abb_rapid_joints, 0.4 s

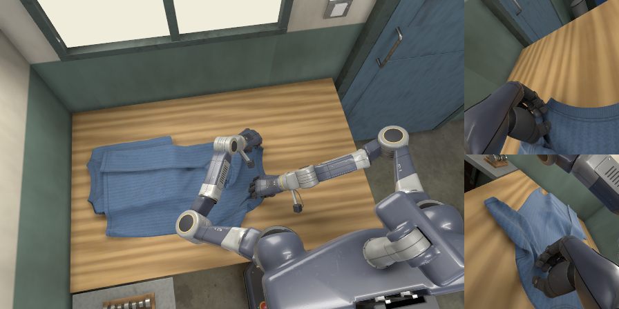R joints 7 75 -108 97 51 -30 29, 335 174 48, 3 17 -99, 17 97 17, 13, tips 15 33 124, 21 61 125, 4 60 125, -12 62 122, -28 64 109. L joints 53 59 -84 81 85 -55 -41, 542 158 41, 5 -9 -99, -52 85 -11, 13, tips 15 -33 124, 21 -60 125, 4 -61 125, -13 -62 122, -28 -63 109. Torso joints 519. Base. Camera 3 360 1314, 38 -8 -92, -17 -99 2
T_ROB_R: MoveAbsJ [6.6,75.0,-108.1,96.9,50.5,-30.3,29.2], vmax, fine, tool0;
T_ROB_R: g_MoveTo 12.9;
T_ROB_R: Set_thumb [14.9,32.7,124.2];
T_ROB_R: Set_index [20.9,60.7,125.3];
T_ROB_R: Set_middle [3.8,60.3,125.2];
T_ROB_R: Set_ring [-12.3,61.8,121.7];
T_ROB_R: Set_little [-27.7,63.6,109.4];
T_ROB_L: MoveAbsJ [52.8,59.4,-84.0,80.5,85.5,-55.0,-41.2], vmax, fine, tool0;
T_ROB_L: g_MoveTo 12.9;
T_ROB_L: Set_thumb [15.2,-32.7,124.0];
T_ROB_L: Set_index [20.8,-60.3,125.4];
T_ROB_L: Set_middle [4.0,-60.9,125.1];
T_ROB_L: Set_ring [-12.5,-61.7,121.8];
T_ROB_L: Set_little [-27.6,-63.2,109.2];
Set_torso [518.9];
Set_base [0.0,0.0,0.0];

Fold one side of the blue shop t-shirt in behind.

T_ROB_R: MoveAbsJ [5.6,72.4,-108.5,94.6,48.2,-29.5,29.2], vmax, fine, tool0;
T_ROB_R: g_MoveTo 13.1;
T_ROB_R: Set_thumb [14.6,33.1,124.3];
T_ROB_R: Set_index [20.8,61.0,125.2];
T_ROB_R: Set_middle [3.8,60.5,125.3];
T_ROB_R: Set_ring [-12.3,61.7,121.8];
T_ROB_R: Set_little [-27.7,64.1,109.4];
T_ROB_L: MoveAbsJ [52.3,59.0,-83.9,79.2,86.1,-55.3,-43.4], vmax, fine, tool0;
T_ROB_L: g_MoveTo 13.1;
T_ROB_L: Set_thumb [15.3,-32.5,124.0];
T_ROB_L: Set_index [20.8,-60.5,125.4];
T_ROB_L: Set_middle [4.0,-61.1,125.1];
T_ROB_L: Set_ring [-12.6,-61.6,121.8];
Set_base [0.0,0.1,0.0];
